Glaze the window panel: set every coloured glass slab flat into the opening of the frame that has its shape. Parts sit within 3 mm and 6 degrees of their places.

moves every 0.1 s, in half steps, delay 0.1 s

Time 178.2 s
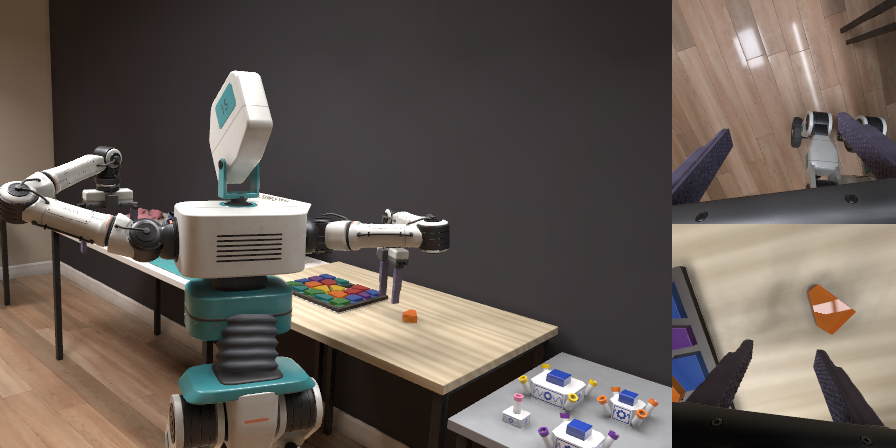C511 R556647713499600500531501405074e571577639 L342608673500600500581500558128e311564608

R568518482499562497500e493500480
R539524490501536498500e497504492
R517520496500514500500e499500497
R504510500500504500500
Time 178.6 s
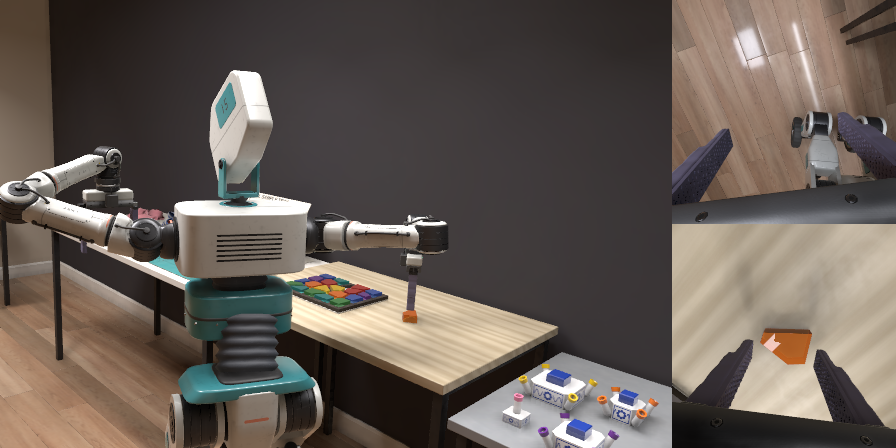C511 R571651709500600500483500402074e569577634 L342608673500600500581500558128e311564608

R500502500
hold
hold
R499508502
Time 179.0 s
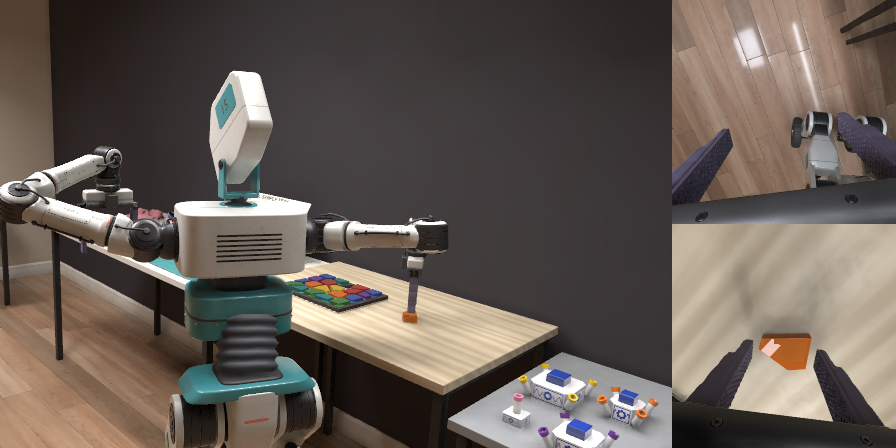C511 R571652709500600500482500402074e569577634 L342608673500600500581500558128e311564608

R497514501501498498500
R497518501
R498518499
R500514500
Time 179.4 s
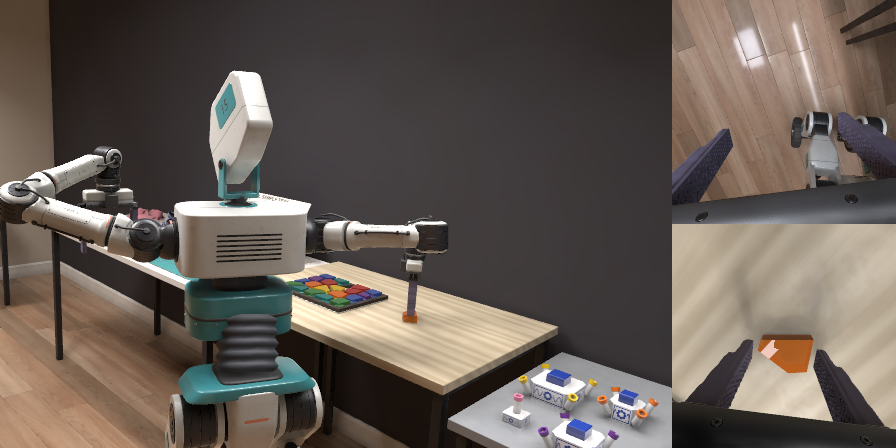C511 R571656709500600500483500402074e569577634 L342608673500600500581500558128e311564608

R502510501
hold
hold
hold
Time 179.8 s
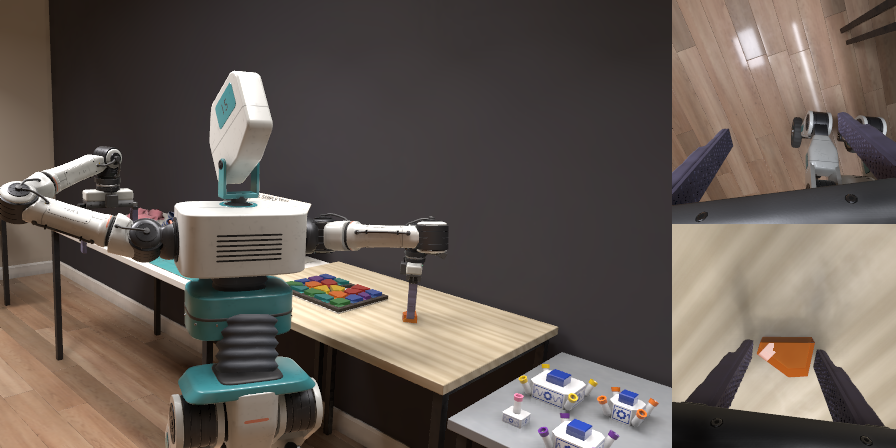C511 R571657709500600500483500402074e569577635 L342608673500600500581500558128e311564608

R500500500500500500482
hold
hold
hold
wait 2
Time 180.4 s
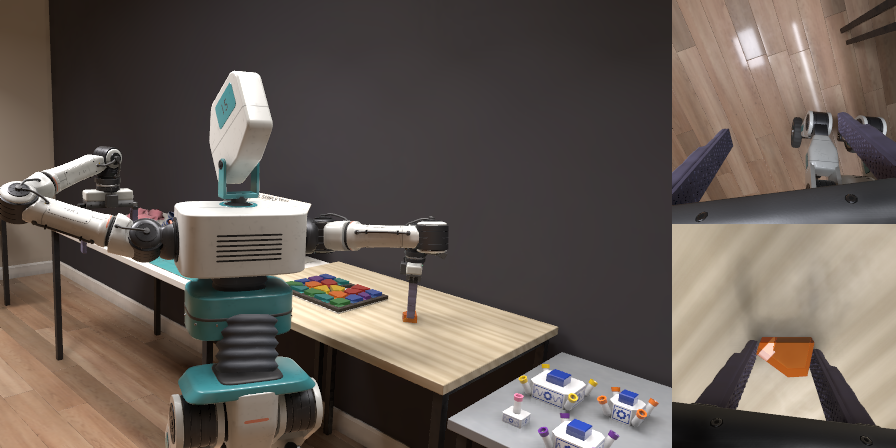C511 R571657709500600500483500402064e569577635 L342608673500600500581500558128e311564608

R498488499
R498470499500500500492
R497454503e499496497
R492448510500502500500e503500510
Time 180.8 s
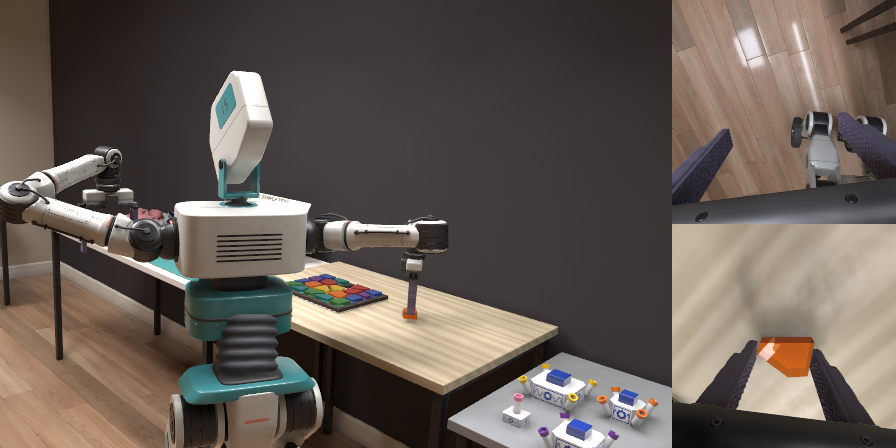C511 R571653709501600500483501402064e569576634 L342608673500600500581500558128e311564608

R479454530500506500500
R460464557499512502500
R441474582500516500500
R428486598500518500500
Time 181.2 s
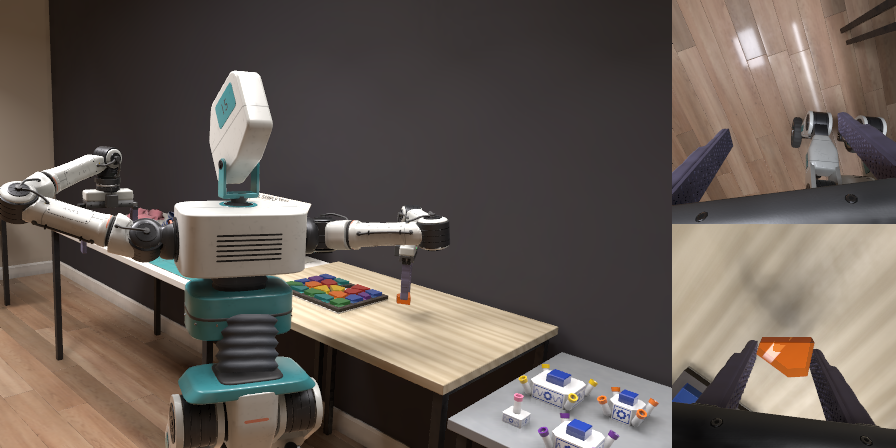C511 R564643718500600500476500403064e571575641 L342608673500600500581500558128e311564608

R423494605500520500500e517516623
R420500606500520500500e506524628
R420500608502520501500e494524627
R420500606502522501500
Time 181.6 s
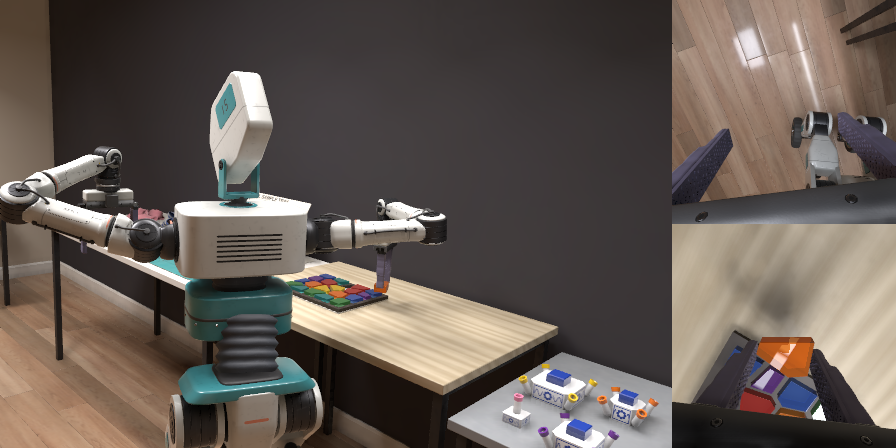C511 R545642743500600499460499408064e573579675 L342608673500600500581500558128e311564608

R422500607502522501500
R422500608502520501500
R425504601503518499500e450532613
R434508588503516499500e447520593
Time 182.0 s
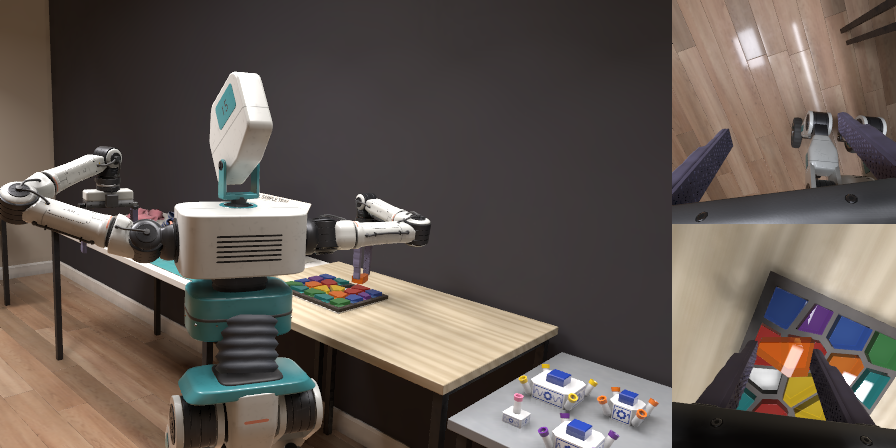C511 R528643766500600499446499416064e564587702 L342607673500600500581500558128e311564608

R452514565503512499500
R473518539502508501500
R489526517
R498534506
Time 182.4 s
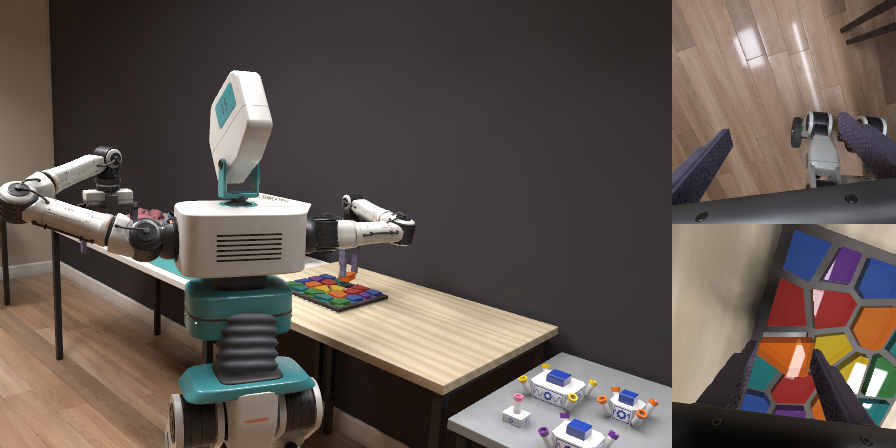C511 R521647776500600500441500419064e557590711 L342608673500600500581500558128e311564608

R500530500
hold
hold
hold
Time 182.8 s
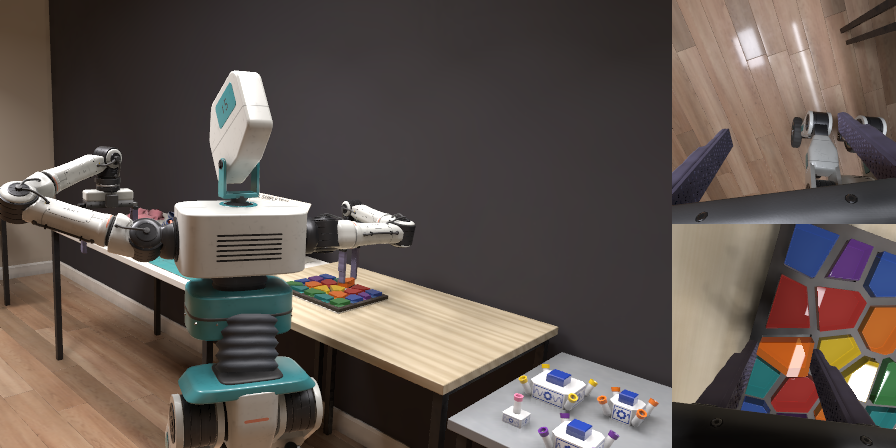C511 R521651776500600500441500419064e558590711 L342608673500600500581500559128e311564608

hold
R500500500
R500504500501500498500
R500508500
R500510500
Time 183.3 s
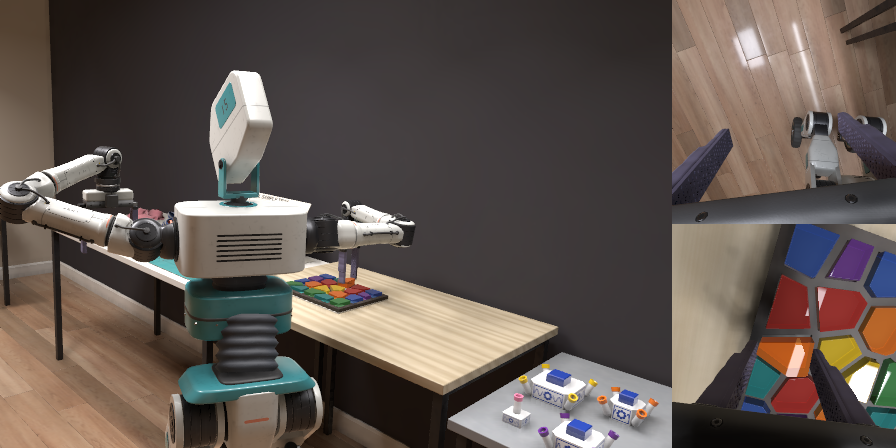C511 R521652776501600500441501419064e558590711 L342608673500600500581500558128e311564608

R500508500
R502506501
R502504501
R500506500
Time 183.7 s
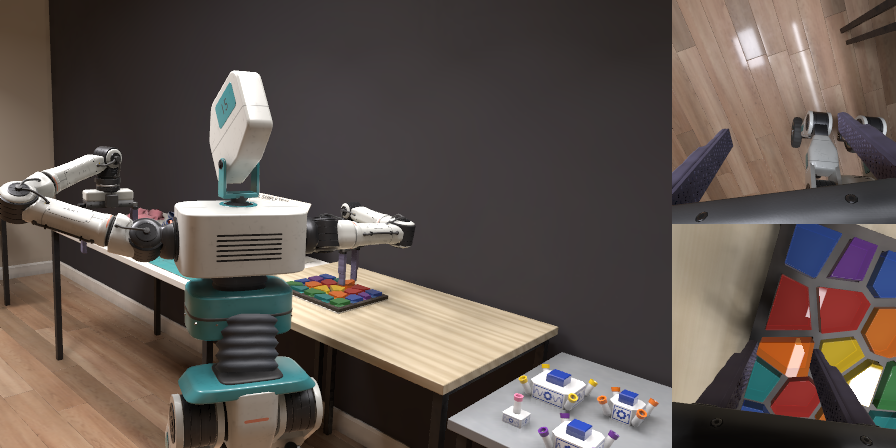C511 R521653776501600500441500419064e558591711 L342608673500600500581500558128e311564608

R502510501
R502510501
R502508501
hold
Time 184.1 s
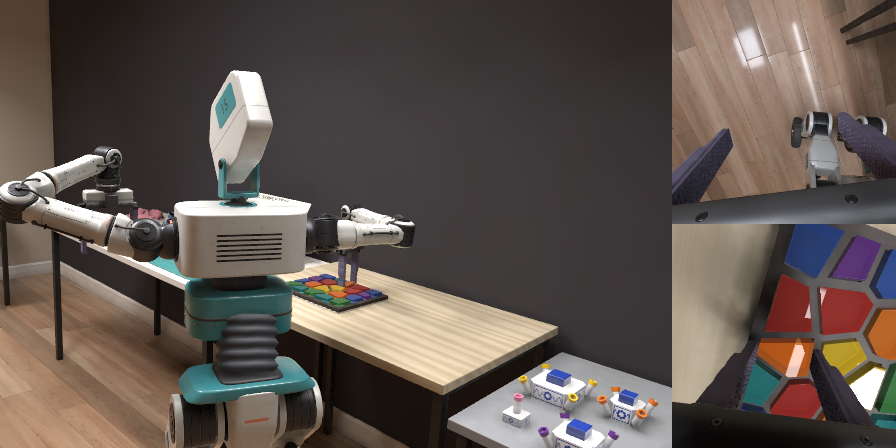C511 R521655776500600500441500419064e558591711 L342608673500600500581500558128e311564608

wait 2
R499502502501500498510
R499502502501500498503
hold
R501502503
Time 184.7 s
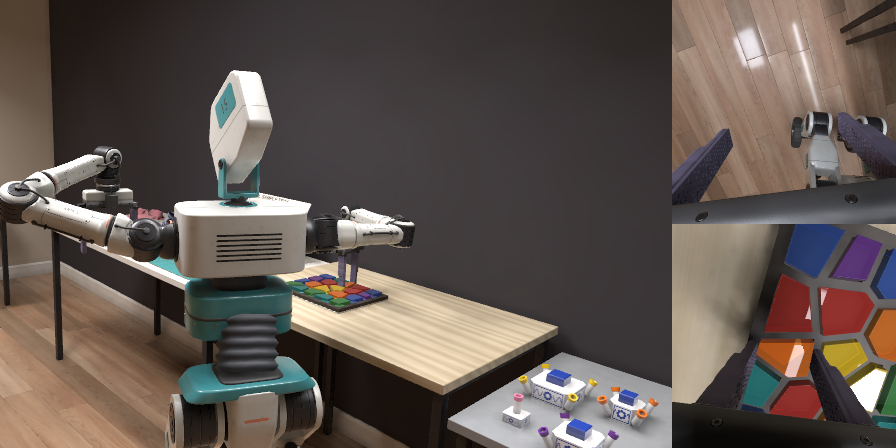C511 R521656776501600500441501419064e557591711 L342608673500600500581500558128e311564608

R501496503
R500486500
R500476500
R498472499499500502500
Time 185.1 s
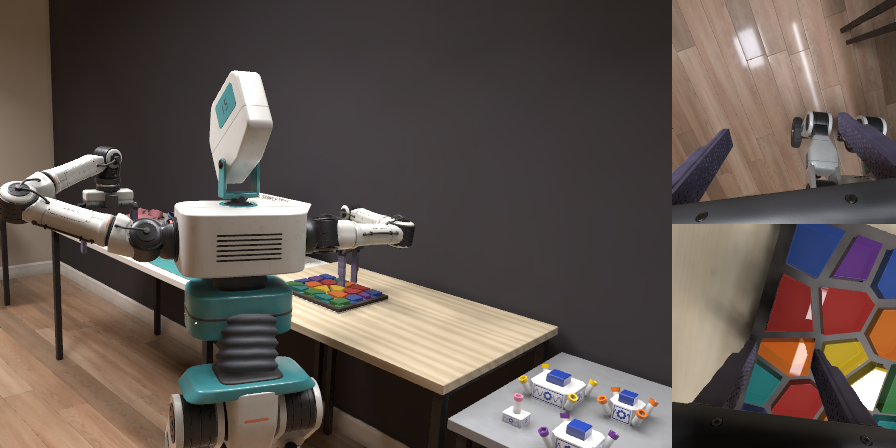C511 R521655776501600500441501419067e557591711 L342608673500600500581500558128e311564608

R498476499
R500482500
R500488500
hold
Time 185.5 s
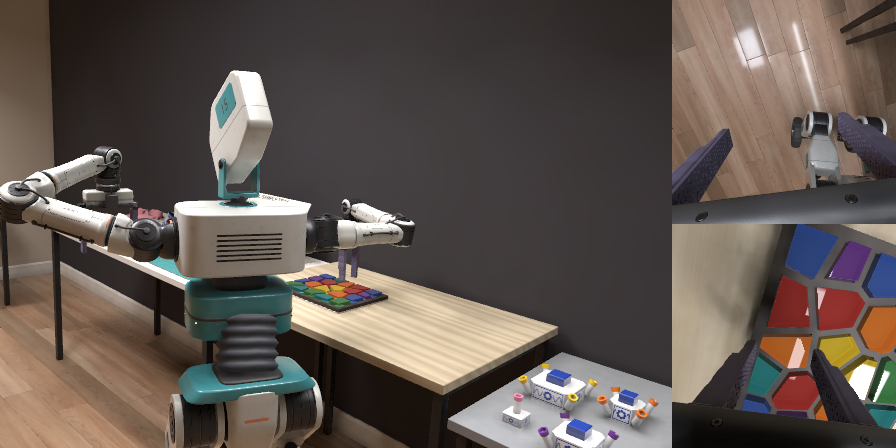C511 R521649776500600500441500419067e557590711 L342608673500600500581500558128e311564608

hold
R500500500
hold
R497474497500500500540
R493428491500500500540
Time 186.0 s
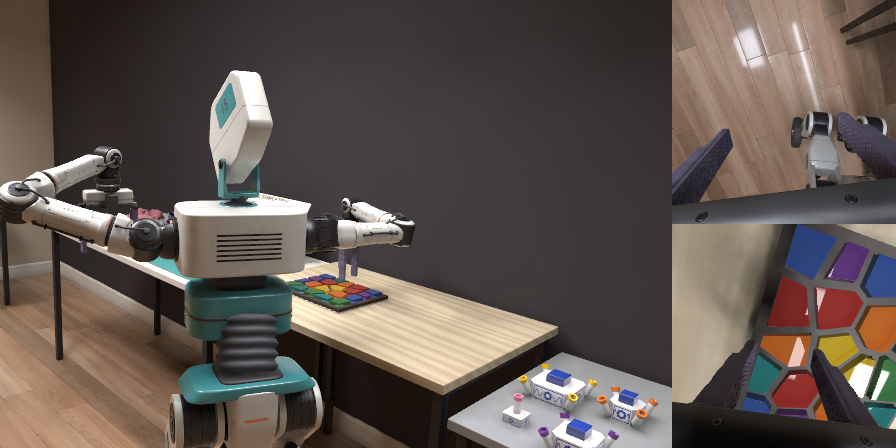C511 R521648776501600500441500419067e557590711 L342608673500600500581500558128e311564608

R481404473500500500540
R463414448500500500540
R446440424500500500540
R435468409500500500536
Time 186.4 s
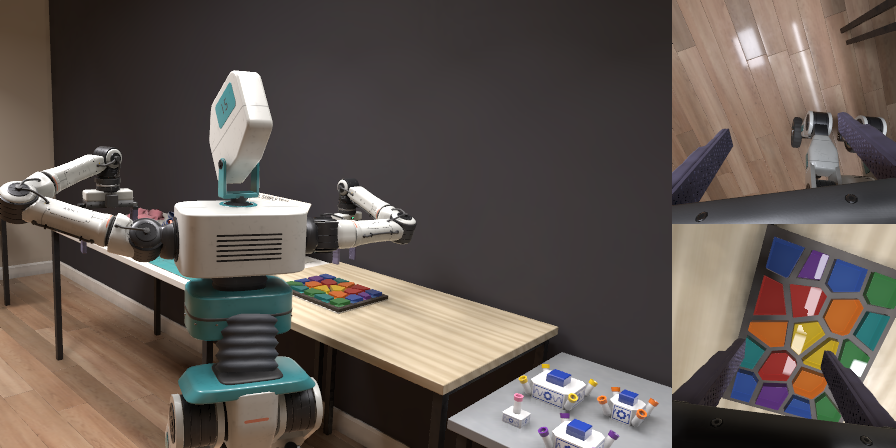C511 R513629765500600501441501419110e558587710 L342608673500600500581500558128e311564608

R432488401
R428500400
R432502406
R441502416e497494507
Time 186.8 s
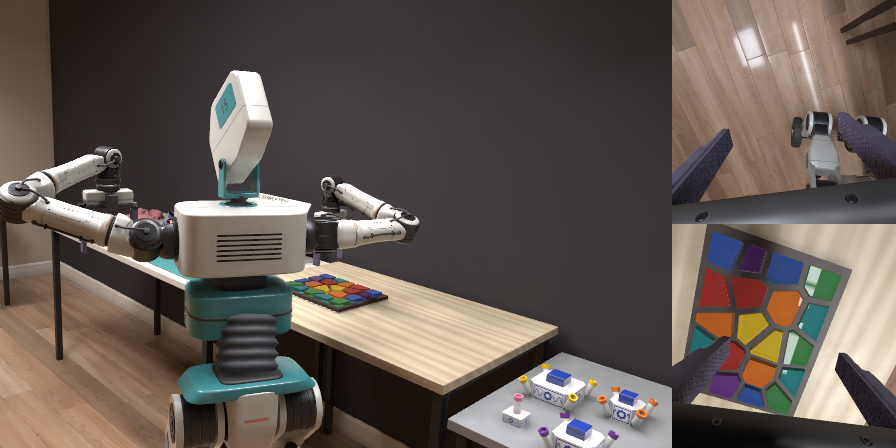C511 R500627747501600502441502419128e560586708 L342608673500600500581500558128e311564608

R456502437e494494510
R472502463e494498509
R485502483e495502507
Re498500504
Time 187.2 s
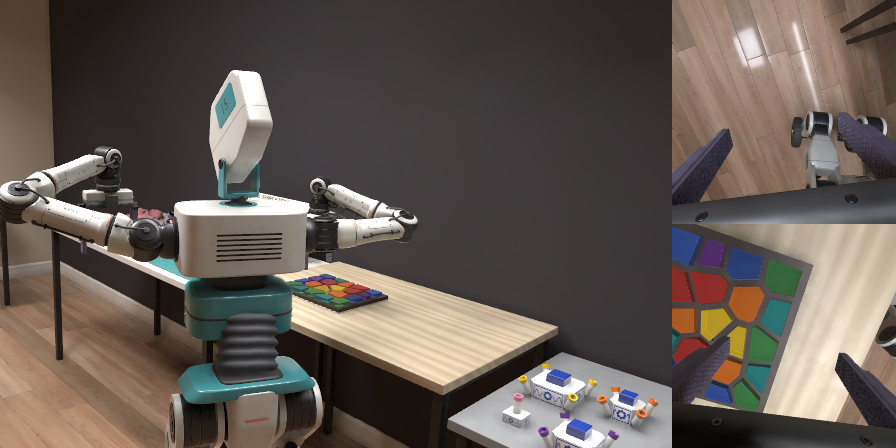C511 R492627736501600501441501419128e558585710 L342608673500600500581500558128e311564608

hold
hold
hold
R501500498
hold
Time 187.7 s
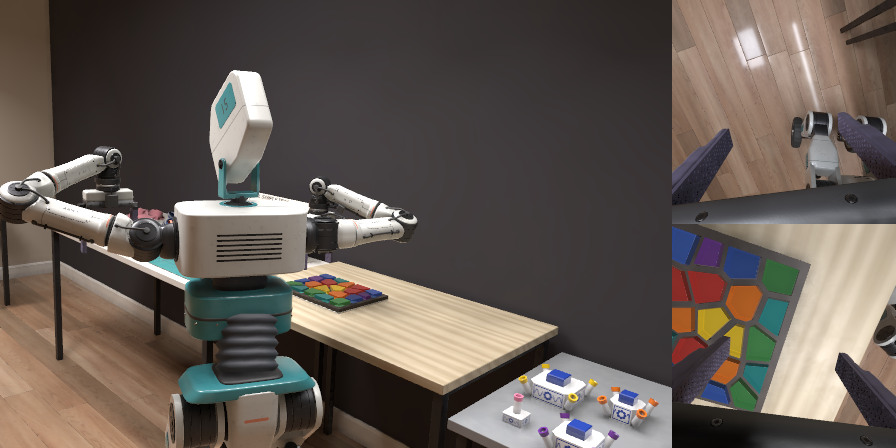C511 R492627735500600500441501419128e558585710 L342608673500600500581500558128e311564608

hold
hold
hold
hold
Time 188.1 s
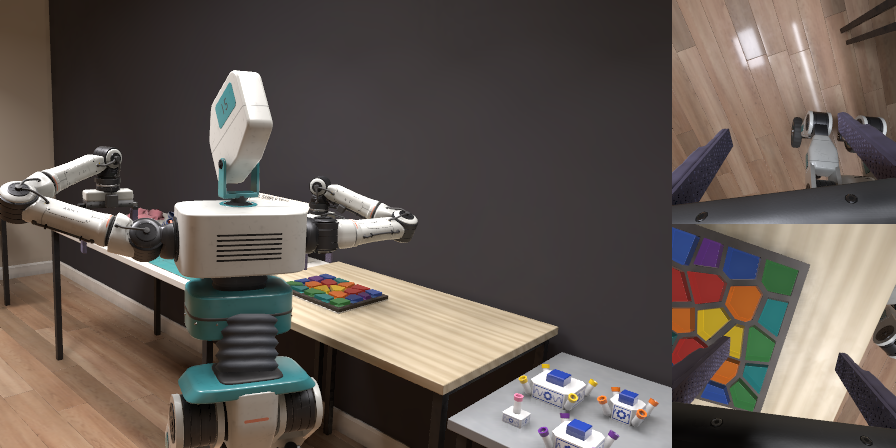C511 R492627735500600500441501419128e558585710 L342608673500600500581500558128e311564608

hold
hold
hold
hold
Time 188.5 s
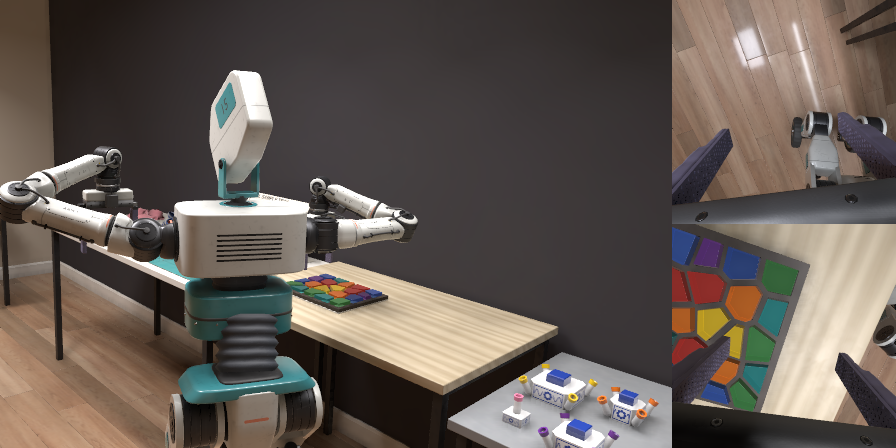C511 R492627735500600500441501419128e558585710 L342608673500600500581500558128e311564608

done
